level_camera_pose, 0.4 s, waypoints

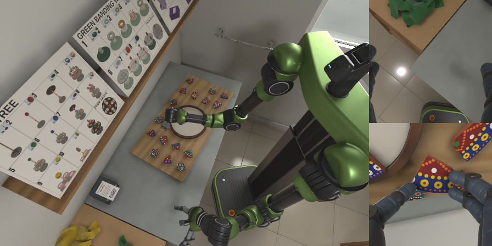R -113 1263 751, -33 94 5, -44 -11 -89, 41, tips 0 -27 145, 12 31 147, -12 30 147. L -14 1042 114, -56 82 -13, -22 0 98, 126, tips 0 75 145, 12 -74 147, -12 -74 147. Base. Camera 1357, 0 86 51, 100 0 0
R472816438467594505456489411041t500500500i500500500m500500500 L497760278444582487478500598126t500500500i500500500m500500500 B500500500

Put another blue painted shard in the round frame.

R478818442482598503504503400026t500509498i500492499m500492499
